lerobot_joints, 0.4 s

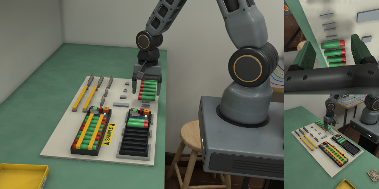R joints 28 23 128 1 29 -121, 370 -161 68, 0 1 -100, 100 4 0, 75. Torso joints 515. Base. Camera 291 849 559, 8 -89 -45, -99 -11 5
{"j1.pos": 27.7, "j2.pos": 22.9, "j3.pos": 128.2, "j4.pos": 1.1, "j5.pos": 29.0, "j6.pos": -120.8, "grip.pos": 80, "t1.pos": 514.8, "forward.pos": 0.0, "left.pos": 0.0, "turn_left.pos": 0.0}

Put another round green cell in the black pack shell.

{"j1.pos": 31.4, "j2.pos": 27.0, "j3.pos": 125.6, "j4.pos": 0.4, "j5.pos": 27.3, "j6.pos": -123.9, "grip.pos": 80, "t1.pos": 514.9, "forward.pos": 0.2, "left.pos": 0.0, "turn_left.pos": 0.0}
